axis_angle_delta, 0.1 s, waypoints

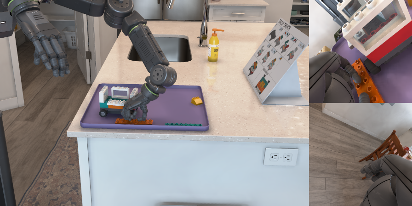R 575 -82 339, 0 0 -100, 100 0 0, 81, tips 13 -10 103, 18 89 104, 3 90 105, -11 90 102, -24 88 86. L 442 321 11, 0 -1 -100, 80 60 -1, 10, tips 14 -23 91, 14 -56 92, 5 -36 62, -8 -34 56, -18 -33 50. Base. Camera 1247 -535 588, -59 70 -40, 76 64 1

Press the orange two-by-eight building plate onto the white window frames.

right position: 0.1 0.1 0.0
left position: 1.2 1.2 -0.2; rotation: 0.86 -0.50 -0.04 0.3; gripper: 1.0; thumb: 0.0 0.1 0.0; index: -0.1 0.0 0.1; middle: 0.0 0.0 0.0; ring: -0.1 0.1 0.0; little: 0.0 0.0 0.0
base: 0.0 0.0 0.0
